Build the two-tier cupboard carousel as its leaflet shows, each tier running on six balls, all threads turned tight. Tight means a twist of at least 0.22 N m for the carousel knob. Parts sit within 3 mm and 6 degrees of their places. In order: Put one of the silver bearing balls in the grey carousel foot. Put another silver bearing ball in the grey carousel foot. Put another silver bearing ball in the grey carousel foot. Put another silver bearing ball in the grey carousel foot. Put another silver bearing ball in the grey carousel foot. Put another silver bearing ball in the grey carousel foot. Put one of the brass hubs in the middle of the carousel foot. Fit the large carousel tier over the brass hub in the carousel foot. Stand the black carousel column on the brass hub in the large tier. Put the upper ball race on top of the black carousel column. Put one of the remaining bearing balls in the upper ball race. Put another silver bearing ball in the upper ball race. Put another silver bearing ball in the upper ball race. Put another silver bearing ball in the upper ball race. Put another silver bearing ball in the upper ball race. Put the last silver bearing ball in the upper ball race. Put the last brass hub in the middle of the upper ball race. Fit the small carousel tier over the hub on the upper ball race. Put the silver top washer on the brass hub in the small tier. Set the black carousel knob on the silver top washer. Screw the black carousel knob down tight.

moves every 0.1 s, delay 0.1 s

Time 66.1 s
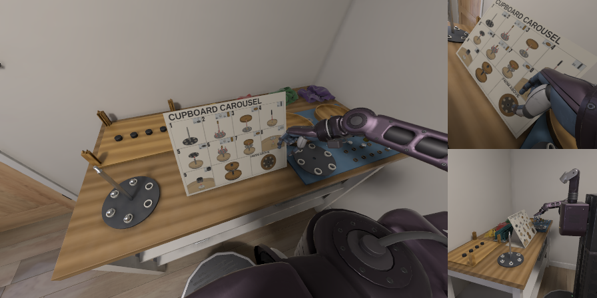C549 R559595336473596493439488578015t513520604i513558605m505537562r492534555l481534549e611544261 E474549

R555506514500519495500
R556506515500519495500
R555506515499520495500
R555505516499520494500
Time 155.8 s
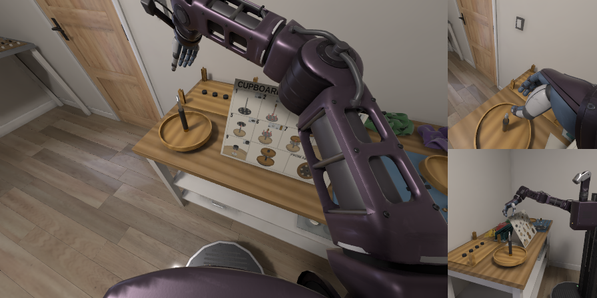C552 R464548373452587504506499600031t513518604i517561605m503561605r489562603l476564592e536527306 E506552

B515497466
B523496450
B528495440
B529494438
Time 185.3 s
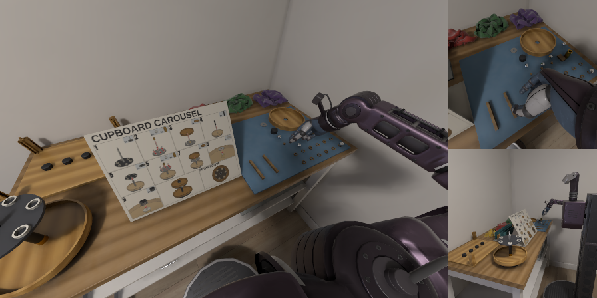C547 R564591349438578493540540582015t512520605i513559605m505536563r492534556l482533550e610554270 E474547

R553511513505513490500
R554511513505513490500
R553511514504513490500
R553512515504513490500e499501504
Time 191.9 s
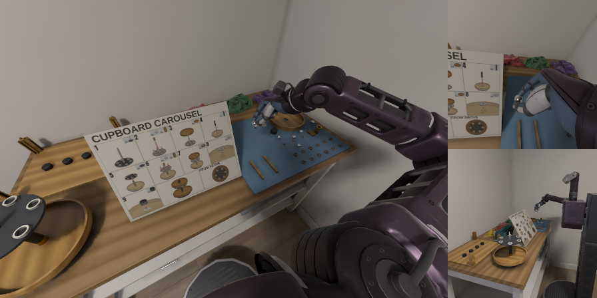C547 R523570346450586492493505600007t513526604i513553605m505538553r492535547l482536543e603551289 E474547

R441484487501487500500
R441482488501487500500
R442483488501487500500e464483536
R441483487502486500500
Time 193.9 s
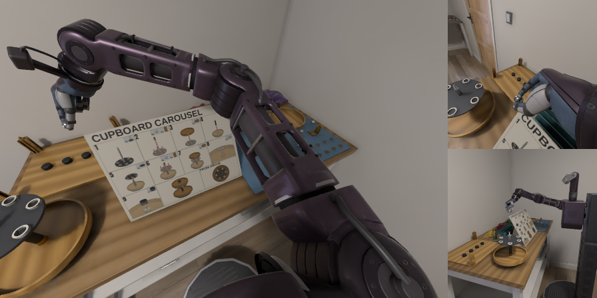C547 R407553320471586457419502558007t513526604i513553605m505538553r492535547l482536543e506535322 E474547

R451519488498492503500e452505471
R462521491499494503500e463505474
R477517495499497502500
hold
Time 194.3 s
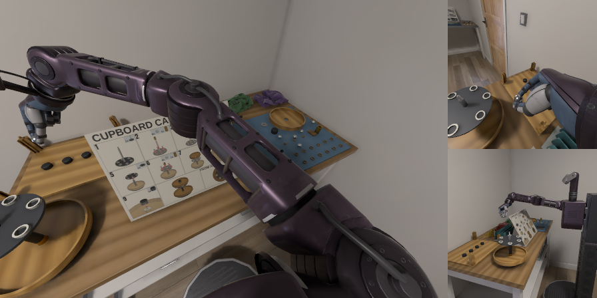C547 R389560315473583452413501549007t513526604i513553605m505538553r491536547l481536542e487537312 E474547

R499502500500500501500
R501500500
hold
hold
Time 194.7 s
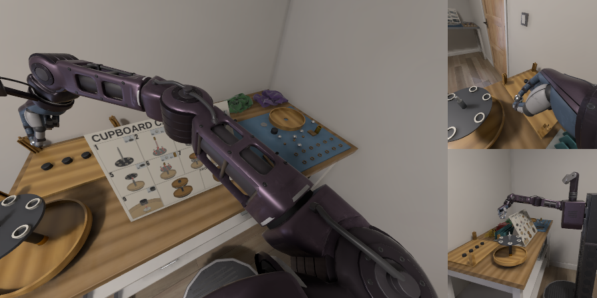C547 R388562315473583451413500549007t513526604i513553605m505538553r491536547l481536542e484539309 E474547

hold
hold
R502499499
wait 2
R500500499
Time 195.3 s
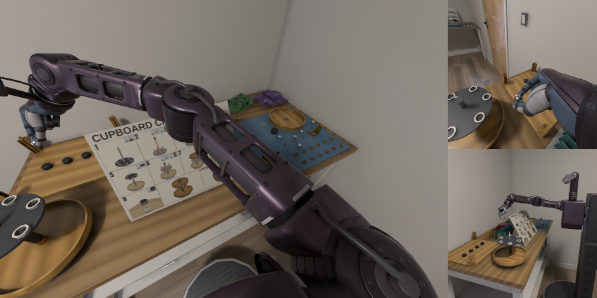C547 R388561315473583451413500549007t513526604i513553605m505538553r491536547l481536542e485539310 E474547

hold
B500500501
B500500509
B500499523
B501498539
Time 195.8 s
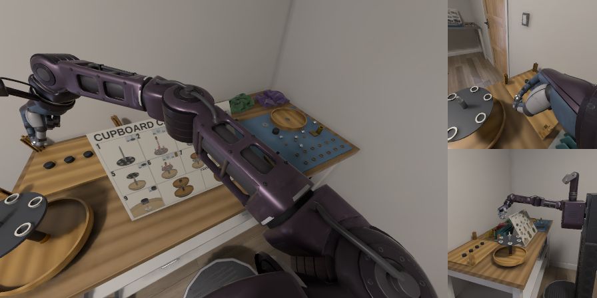C547 R388562315473583451413500549007t513526604i513553605m505538553r491536547l481536542e485539310 E474547

B501497553
B501496564
B501496570
B501497571
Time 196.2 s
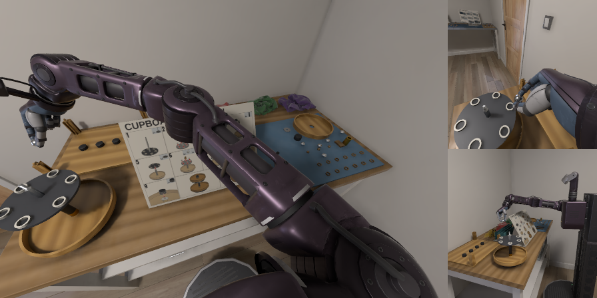C547 R388562315473583451413500549007t513526604i513553605m505538553r491536547l481536542e485539310 E474547

B501497567
B501497559
R501499499 B500497548
B500498533
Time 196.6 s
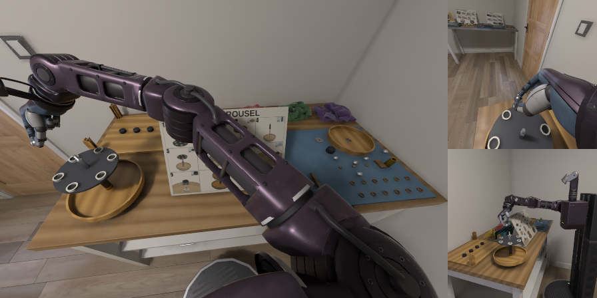C547 R388562315473583451413500549007t513526604i513553605m505538553r491536547l481536542e485539310 E474547

B500499517
hold
hold
hold
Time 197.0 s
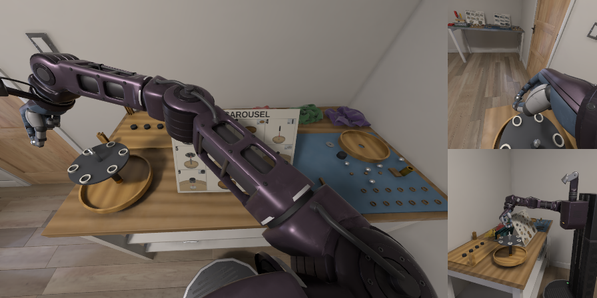C547 R388562315473583451413500549007t513526604i513553605m505538553r491536547l481536542e485539310 E474547

hold
R501509499502500499500
R501519499505500498500
R501527498508500496500
R501529498509501494500
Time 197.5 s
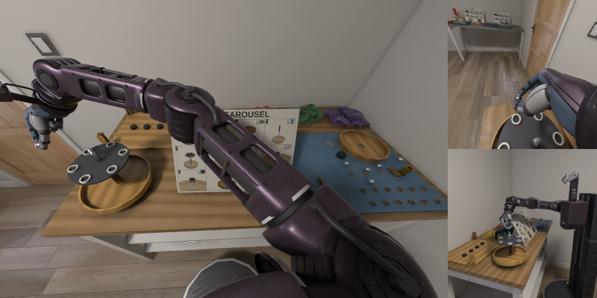C547 R388565316474585454413500549007t513526604i513553605m505538553r491536547l481536542e485540311 E474547

R501529497510501494500
R501527497509500495500
R501524498508500496500
R500521499507500496500
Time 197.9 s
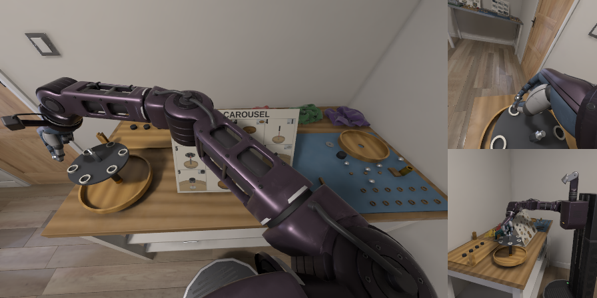C547 R389577315480591465413500550007t513526604i513553605m505538553r491536547l481536542e485543311 E474547

R500517498506500496500
R500514498504500497500t500507498i501493498
R500511498t500503499i500497499
R500508499501501500500t500499500i500501500
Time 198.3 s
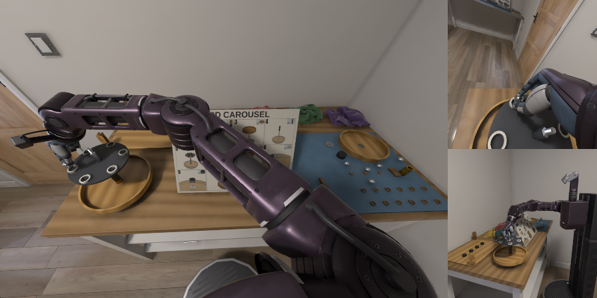C547 R389585316485595472413500550007t513526604i513553605m505538553r491536547l481536542e484545310 E474547

Rt500497500i500503500
Rt500496500i500504500
hold
Rm500499503r500500501l500499501
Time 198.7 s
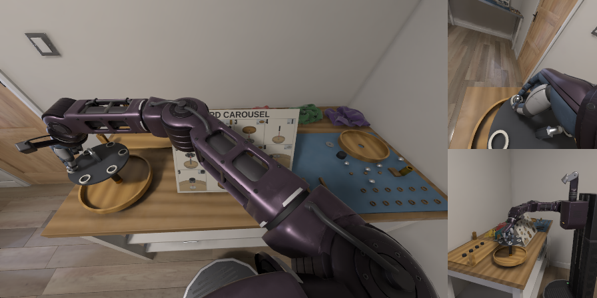C547 R389587315484595473414500550011t513523604i513556605m505538553r491536547l481536542e483546310 E474547

Rt500498500m500500505r500498505l501498503
R502494499i500501500m500500505r500499504l501498505
R504483500m500500505l500499503
R512471505499500500500m500500502r501498503
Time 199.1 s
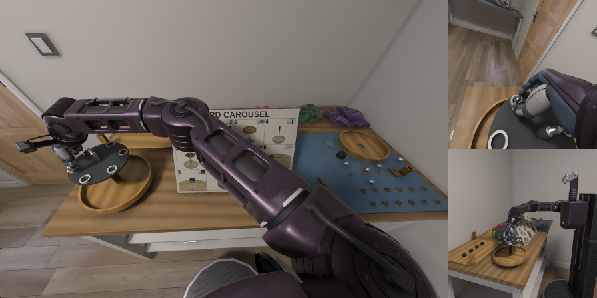C547 R389586315484595473414500550015t513521604i513558605m505537557r491534550l482534545e484545310 E474547

R524465511m500500502r501498503l501499502
R536464516498500500500m500500502l501499503
R543467520498501500500r500501503e542481523
R547471522497502500500m500500502r500501501e545481521
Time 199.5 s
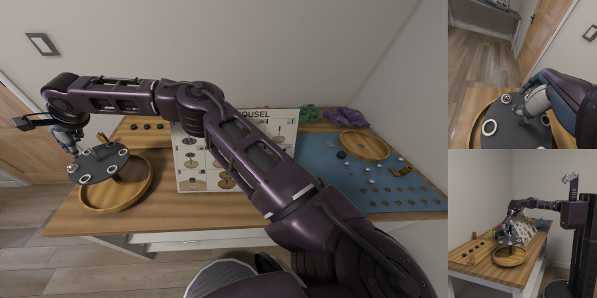C547 R397574320484595472414500551015t513520604i513559605m505537560r492533554l482533548e492539316 E474547

R550474523497502500500l500500501e548486520
R551477523497502500500m500500501r499500500e548492517
R551479524498503500500e548494514
R552482524498504500500e547495511
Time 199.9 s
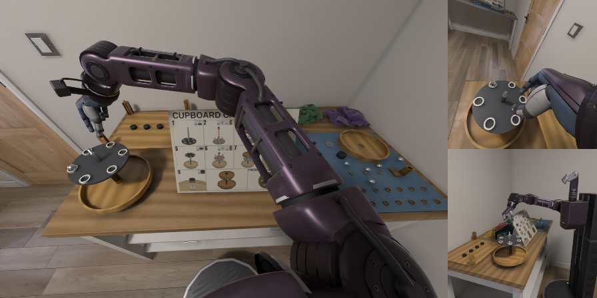C547 R417563329482594469415501553015t513520604i513559605m505537562r492534555l482533550e511533324 E474547

R552483524498504500500
R552485524499505500500
R552487525499506500500
R553489525499507500500
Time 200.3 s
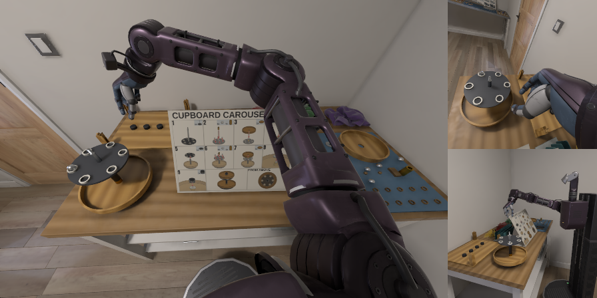C547 R437557339480593469419502558015t513520604i513559605m505537562r491533555l482533550e530532327 E474547

R553491525500508500500e545500497
R553494525501509500500e545500494
R553496525501510500500e543501492
R554497525500511500500
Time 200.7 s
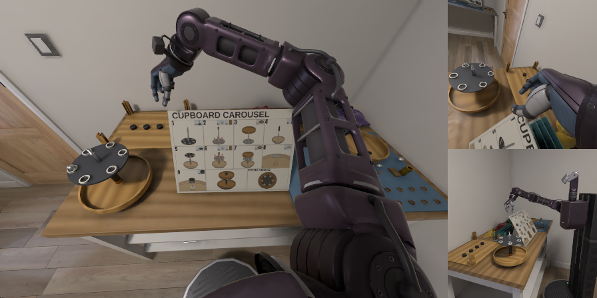C547 R458553350475593471426501567015t513520604i513559605m505537562r491533555l482533550e548532326 E474547

R554500524500512500500
R554503523501513501500
R554505523501514500500
R554507521501515500500
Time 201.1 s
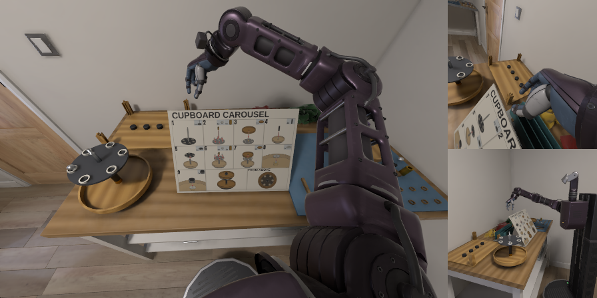C547 R483553362469592477440500580015t513520604i513559605m505537562r491533555l482533550e568536321 E474547

R554509519501515500500
R555511518501516500500e533508481
R555513516500516499500
R555515515500516499500
